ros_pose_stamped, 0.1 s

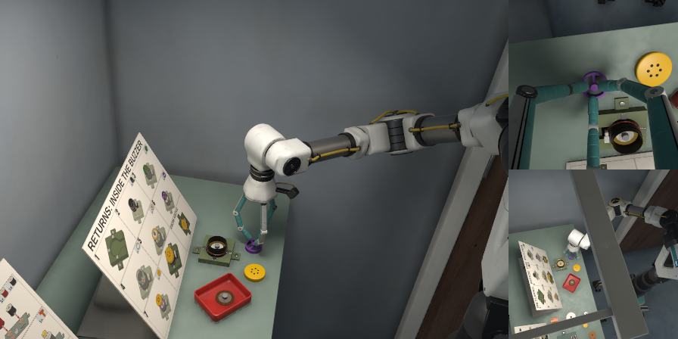R 533 -221 837, 0 -1 -100, 46 89 -1, 16, tips 0 -14 199, 12 7 200, -12 7 200. Base. Camera 307 753 1749, 20 -80 -57, -95 -30 8
pose: {position: {x: 0.5333, y: -0.2214, z: 0.8365}, orientation: {x: 0.234, y: 0.972, z: -0.003, w: 0.000}}
gripper: {position: 0.0157}
thumb: {thumb_x: 0.0000, thumb_y: -0.0142, thumb_z: 0.1995}
index: {index_x: 0.0124, index_y: 0.0069, index_z: 0.1997}
middle: {middle_x: -0.0124, middle_y: 0.0072, middle_z: 0.1997}
base: {forward: 0.0000, left: 0.0000, turn_left: 0.000}

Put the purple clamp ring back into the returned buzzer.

pose: {position: {x: 0.5347, y: -0.2209, z: 0.8292}, orientation: {x: 0.234, y: 0.972, z: -0.003, w: 0.000}}
gripper: {position: 0.0162}
thumb: {thumb_x: 0.0000, thumb_y: -0.0140, thumb_z: 0.1998}
index: {index_x: 0.0128, index_y: 0.0069, index_z: 0.1996}
middle: {middle_x: -0.0121, middle_y: 0.0068, middle_z: 0.1997}
